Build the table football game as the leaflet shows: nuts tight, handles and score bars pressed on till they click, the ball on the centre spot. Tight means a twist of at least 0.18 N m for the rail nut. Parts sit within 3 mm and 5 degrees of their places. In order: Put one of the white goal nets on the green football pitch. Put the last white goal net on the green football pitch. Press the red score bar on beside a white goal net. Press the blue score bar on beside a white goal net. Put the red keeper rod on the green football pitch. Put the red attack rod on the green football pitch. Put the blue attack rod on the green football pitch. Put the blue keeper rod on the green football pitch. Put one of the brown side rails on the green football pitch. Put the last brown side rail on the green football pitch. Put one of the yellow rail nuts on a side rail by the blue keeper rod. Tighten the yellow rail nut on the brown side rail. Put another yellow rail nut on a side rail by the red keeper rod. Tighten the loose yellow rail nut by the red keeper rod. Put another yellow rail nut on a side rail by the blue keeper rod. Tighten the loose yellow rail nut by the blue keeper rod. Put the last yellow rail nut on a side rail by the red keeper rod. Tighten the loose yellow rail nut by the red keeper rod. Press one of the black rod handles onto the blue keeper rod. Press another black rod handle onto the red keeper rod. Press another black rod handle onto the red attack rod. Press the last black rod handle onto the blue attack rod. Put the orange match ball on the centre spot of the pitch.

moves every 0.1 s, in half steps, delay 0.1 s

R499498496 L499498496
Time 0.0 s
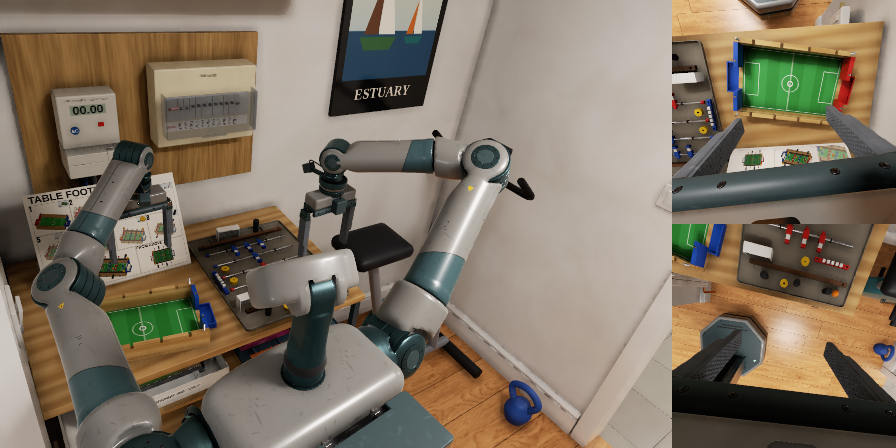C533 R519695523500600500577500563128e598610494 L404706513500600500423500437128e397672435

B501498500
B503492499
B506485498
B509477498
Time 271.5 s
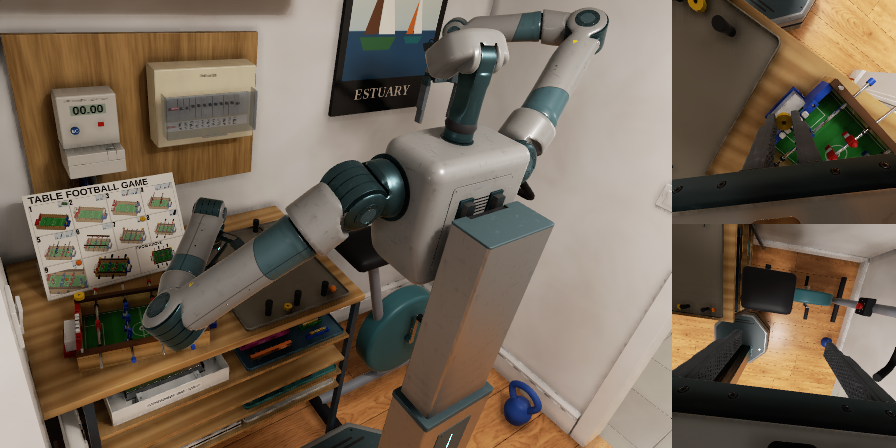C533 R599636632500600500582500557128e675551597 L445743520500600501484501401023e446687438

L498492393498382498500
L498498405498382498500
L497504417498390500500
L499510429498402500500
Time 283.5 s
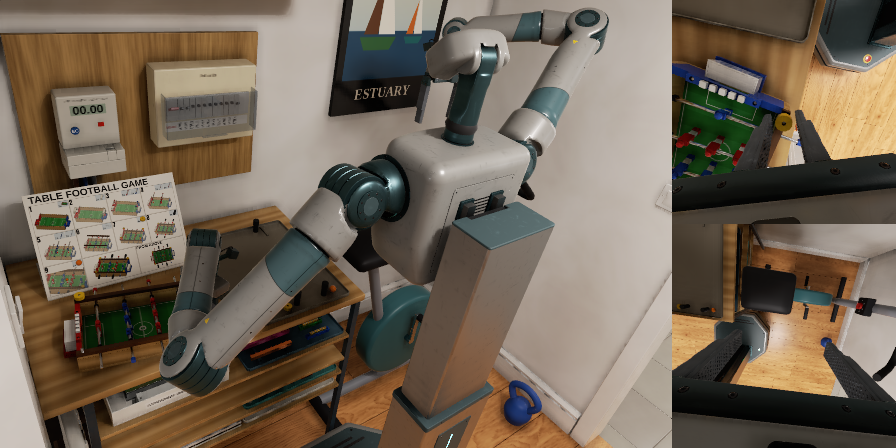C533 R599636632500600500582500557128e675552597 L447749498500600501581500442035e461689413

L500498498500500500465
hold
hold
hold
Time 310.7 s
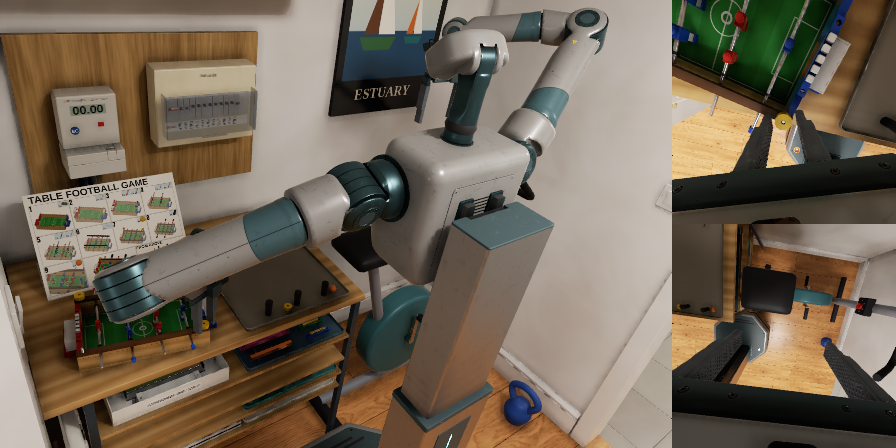C533 R599636632500600500582500557128e675552597 L447750498500600501554499584036e434652419

hold
L502482498
L502464498
L502442500
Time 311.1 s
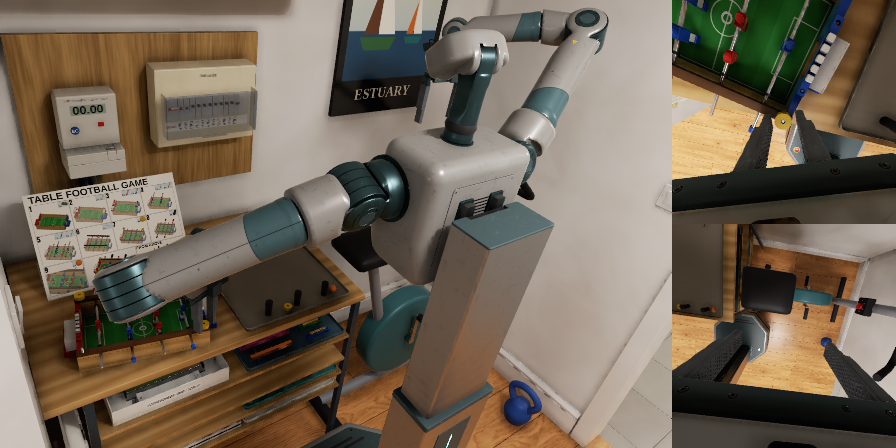C533 R599636632500600500582500557128e675552597 L447749498500600501554499584036e433652419

L507432503500496500500
L524438514498486500500
L546452533500472500500
L578474559500454498500
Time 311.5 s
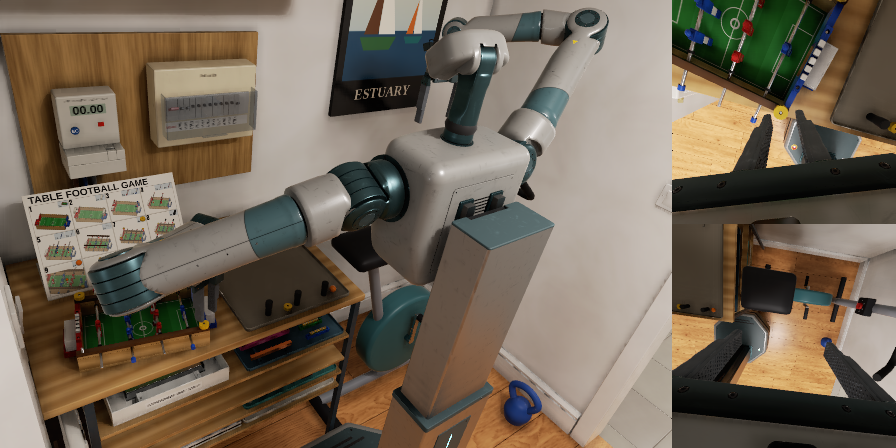C533 R599636632500600500582500557128e675552597 L449739499499600501550500587036e432648418

L601494578500440498500
L619512591500430500500
L626524598500424500500
L629534600500422500500
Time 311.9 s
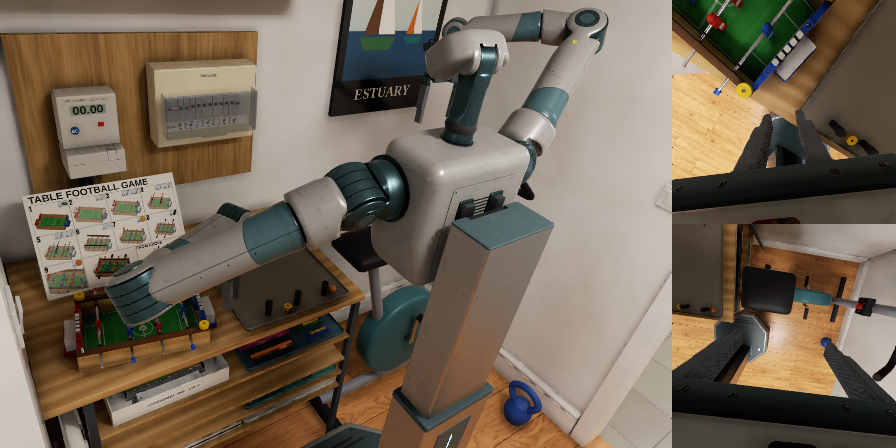C533 R599636632500600500582500557128e675552597 L465738512500600501519499598036e434663429

L629540600500420500500
L628548598500422500500
L624556594500424500500e588614626
L612562586500432500500e587594608
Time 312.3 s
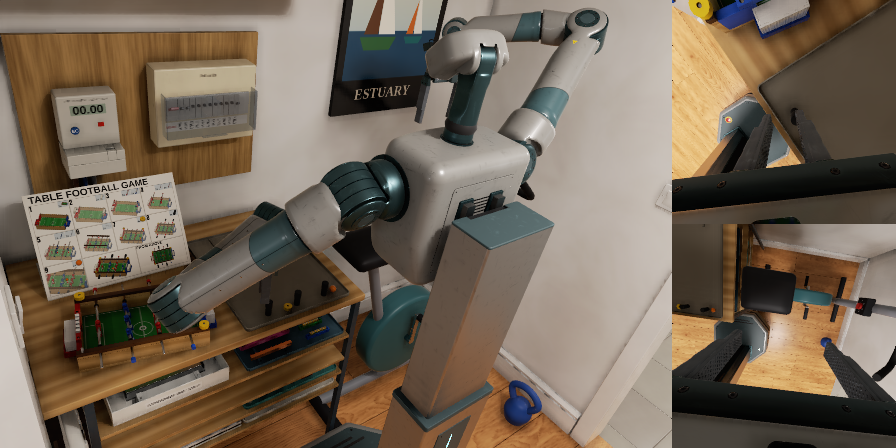C533 R599636632500600500582500557128e675552597 L483744526500600501480499598036e444688451

L594564573500442500500
L568558550502458500500
L543548530502474500500
L522530513
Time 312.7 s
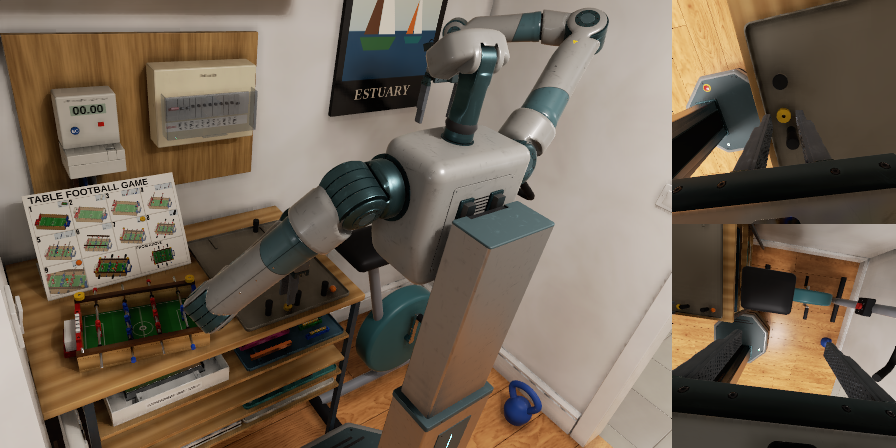C533 R599636632500600500582500557128e675551597 L500756540500600500446500584036e458702466

hold
hold
hold
hold
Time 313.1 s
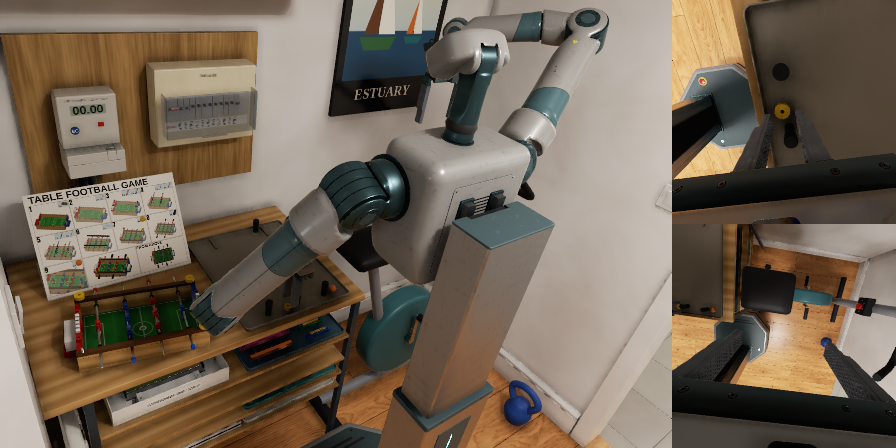C533 R599636632500600500582500557128e675551597 L502759541500600501443499582036e461705467

hold
hold
L497498496
hold
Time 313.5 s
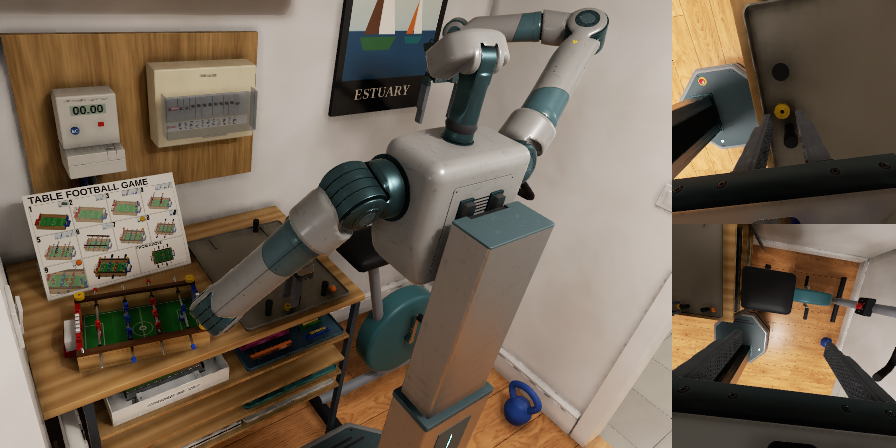C533 R599636632500600500582500557128e675551597 L502759541500600501443499582036e461705467

hold
hold
hold
hold
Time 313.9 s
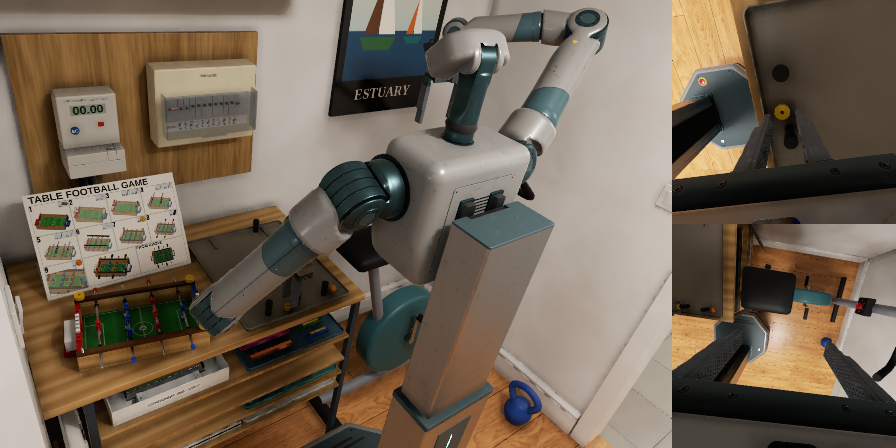C533 R599636632500600500582500557128e675551597 L502759541500600501443499582036e461705467

hold
hold
hold
hold
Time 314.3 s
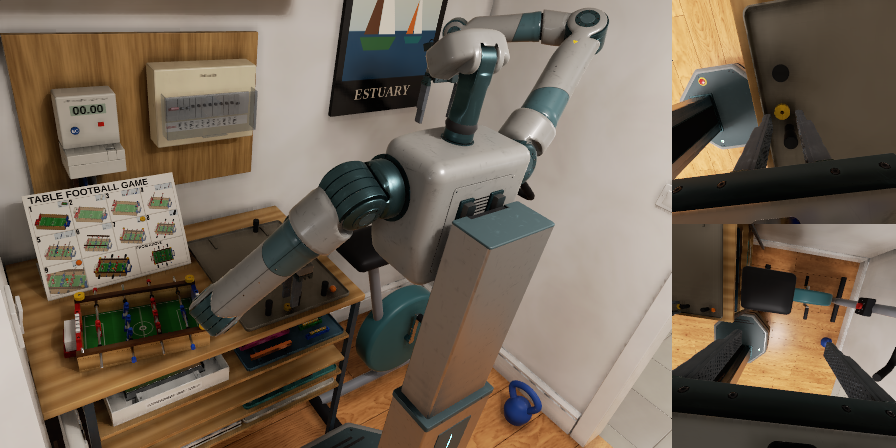C533 R599636632500600500582500557128e675551597 L502759541500600501443499582036e461705467

hold
L495510493500498500500
L492522489
L492532487
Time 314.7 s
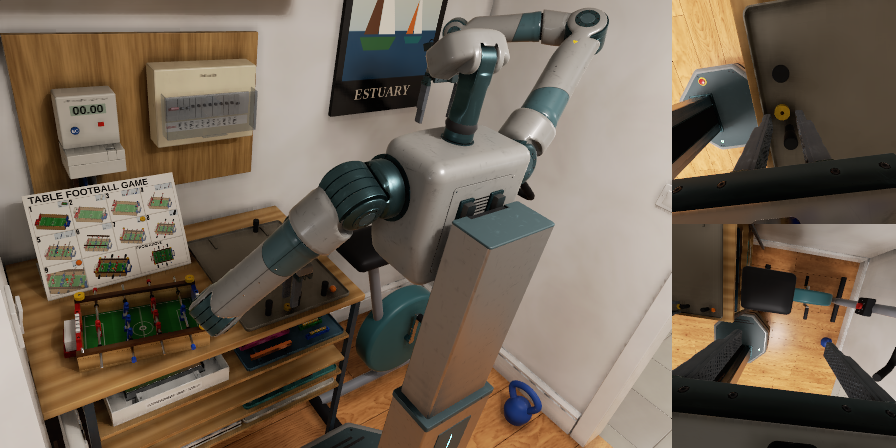C533 R599636632500600500582500557128e675551597 L502759541500600501443499582036e461705467

L497536490
L499526494
L500514498500500500500
hold
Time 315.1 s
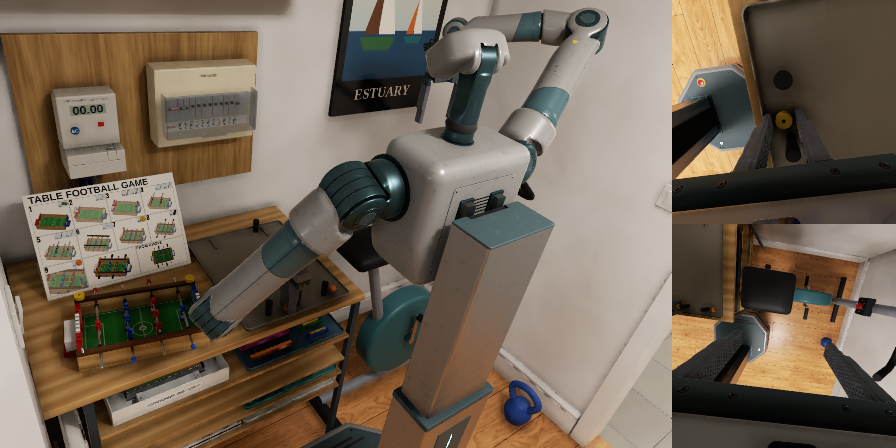C533 R599636632500600500582500557128e675551597 L501764540500600501442499582036e462705464

L502502498500500500464
hold
hold
hold
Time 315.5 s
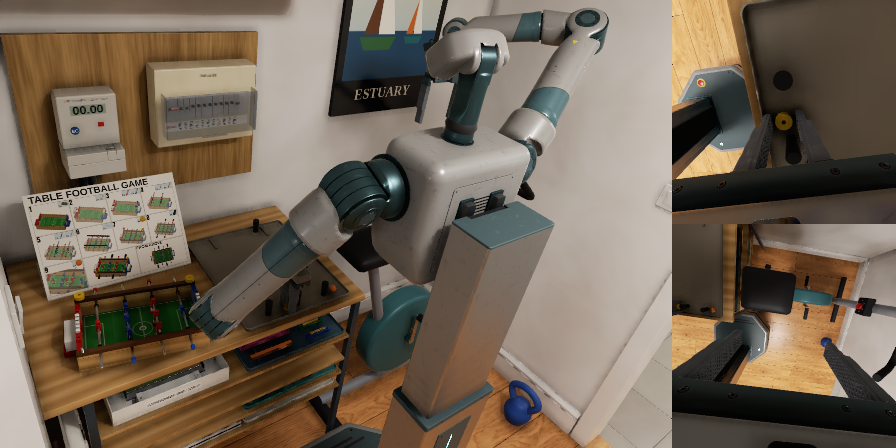C533 R599636632500600500582500557128e675551597 L501765540500600500442500582036e462705464

hold
hold
hold
hold
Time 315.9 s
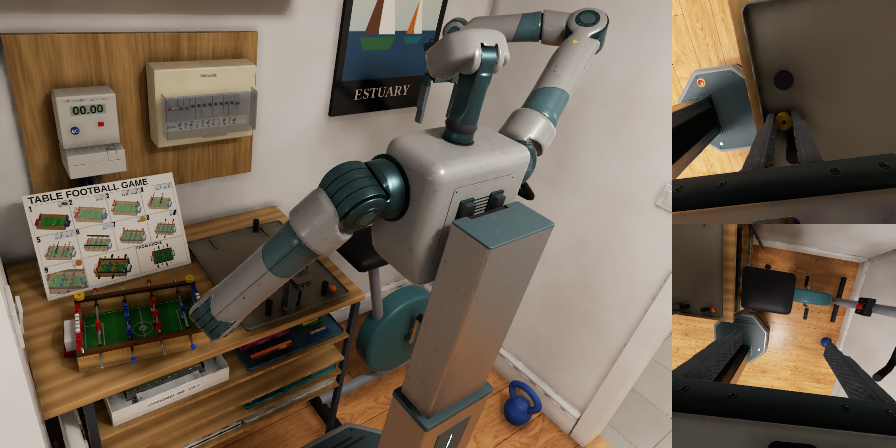C533 R599636632500600500582500557128e675551597 L501765540500600500442500582024e462705464

hold
hold
hold
hold
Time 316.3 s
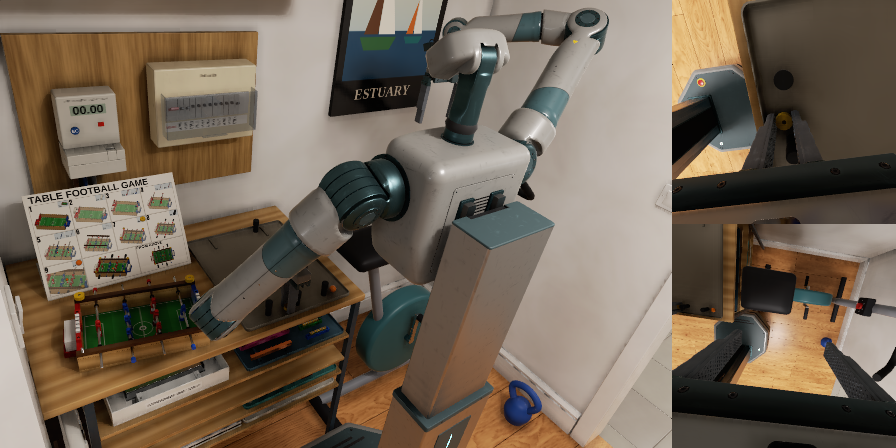C533 R599636632500600500582500557128e675551597 L501765540500600500442500582024e462705464

hold
hold
hold
hold
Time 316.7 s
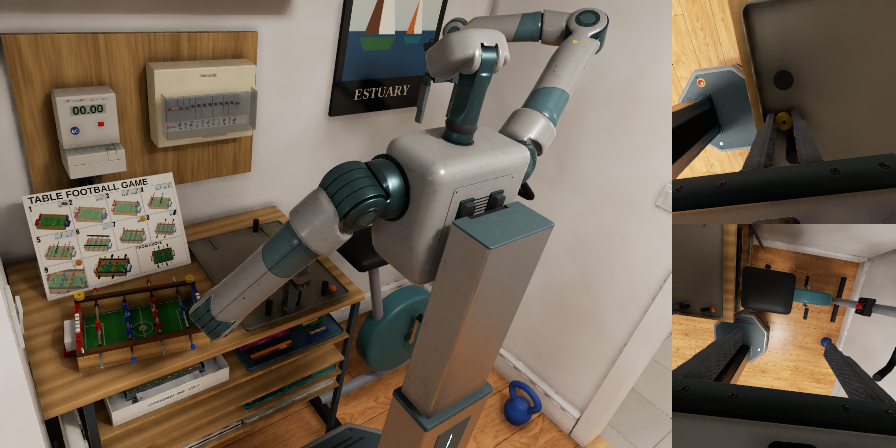C533 R599636632500600500582500557128e675551597 L501765540500600500442500582024e462705464

hold
hold
hold
hold
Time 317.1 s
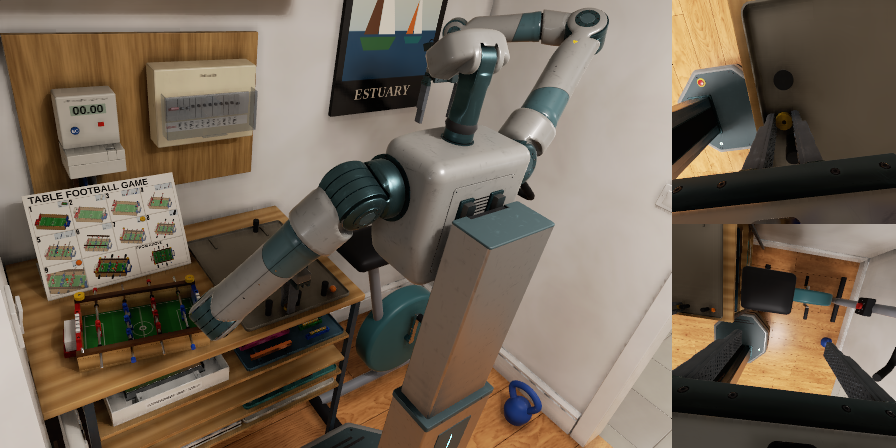C533 R599636632500600500582500557128e675551597 L501765540500600500442500582024e462705464

hold
hold
hold
hold
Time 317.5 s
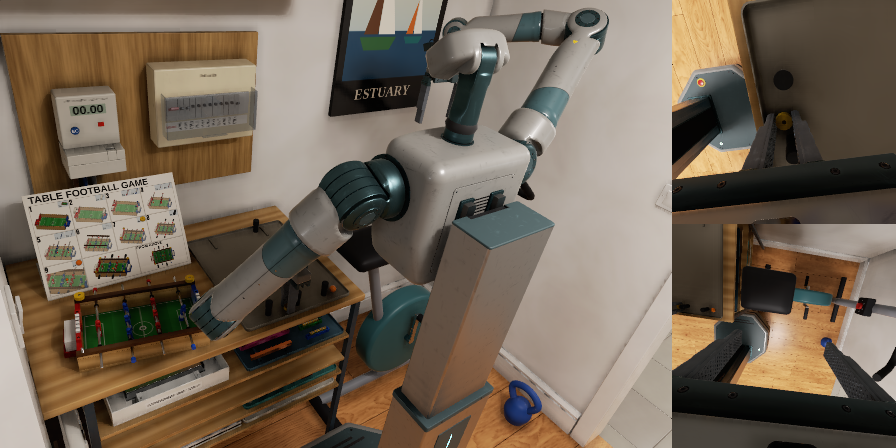C533 R599636632500600500582500557128e675551597 L501765540500600500442500582024e462705464

hold
hold
hold
hold
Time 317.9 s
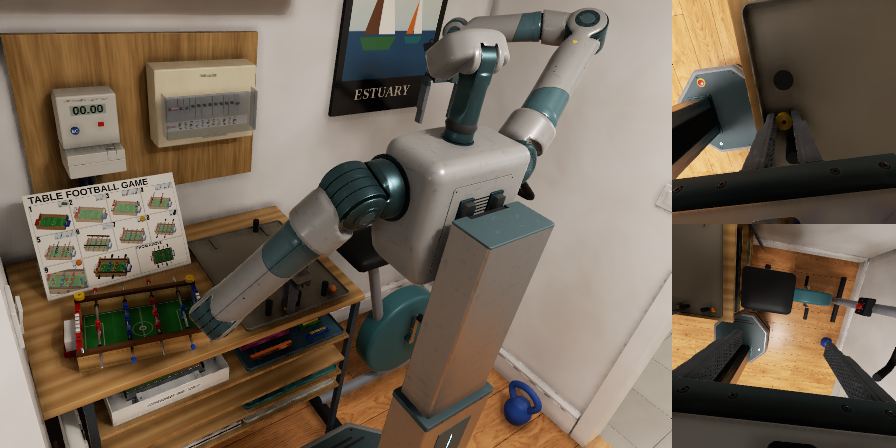C533 R599636632500600500582500557128e675551597 L501765540500600500442500582024e462705464

hold
hold
hold
hold
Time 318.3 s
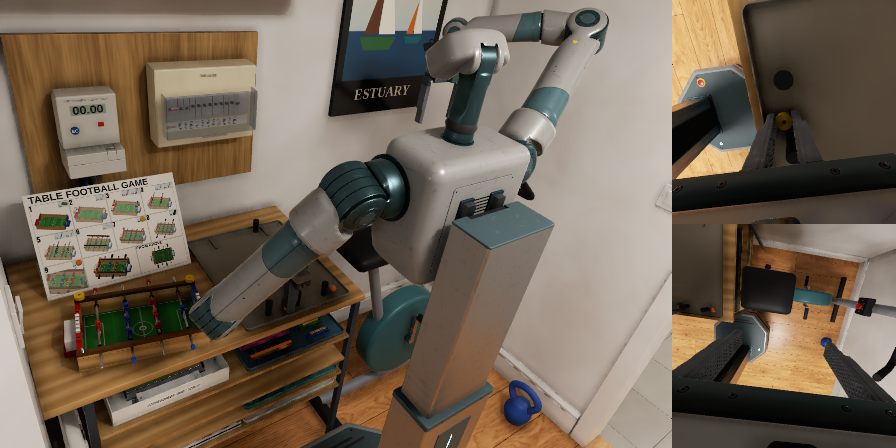C533 R599636632500600500582500557128e675551597 L501765540500600500442500582024e462705464

hold
hold
hold
hold
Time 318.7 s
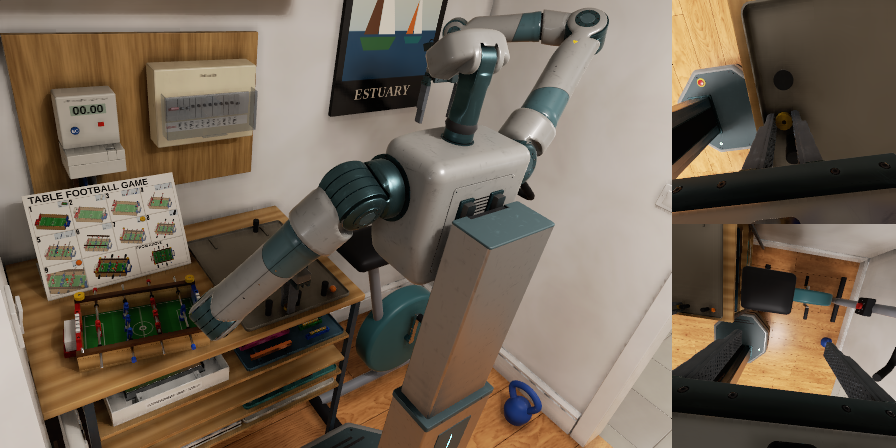C533 R599636632500600500582500557128e675551597 L501765540500600500442500582024e462705464

hold
hold
hold
hold
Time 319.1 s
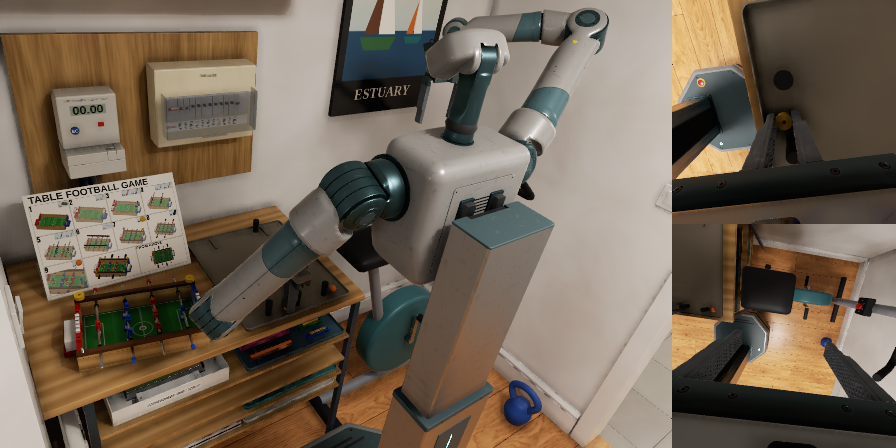C533 R599636632500600500582500557128e675551597 L501765540500600500442500582024e462705464

hold
hold
hold
hold
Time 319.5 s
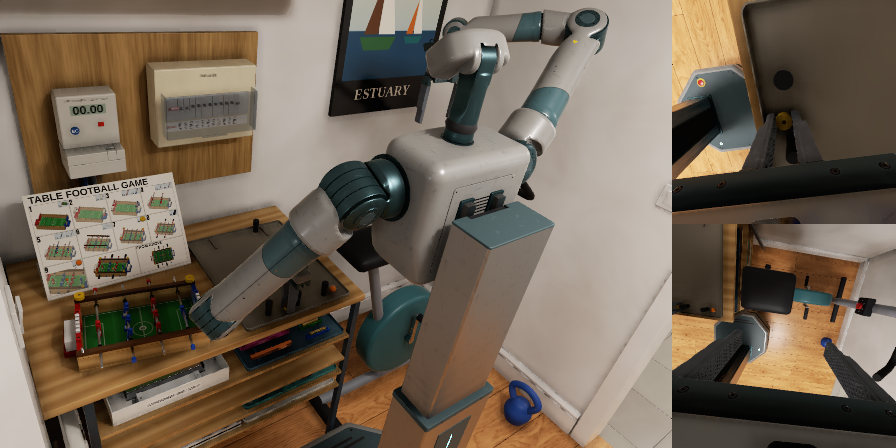C533 R599636632500600500582500557128e675551597 L501765540500600500442500582024e462705464

hold
hold
hold
hold
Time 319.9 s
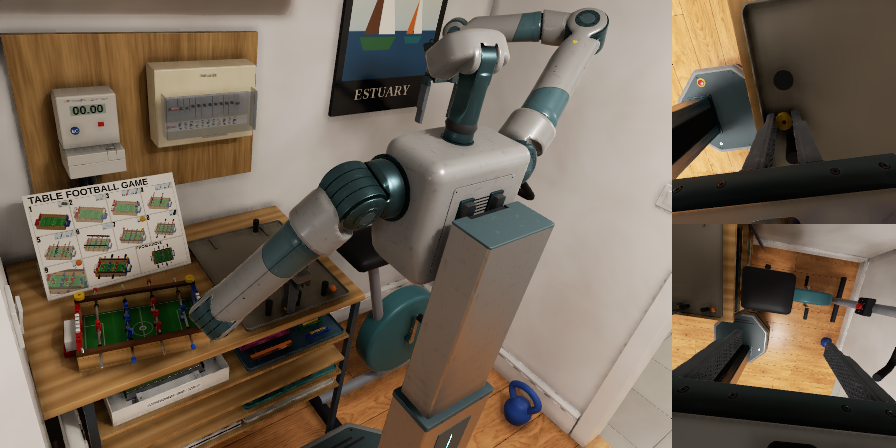C533 R599636632500600500582500557128e675551597 L501765540500600500442500582024e462705464

hold
hold
hold
hold
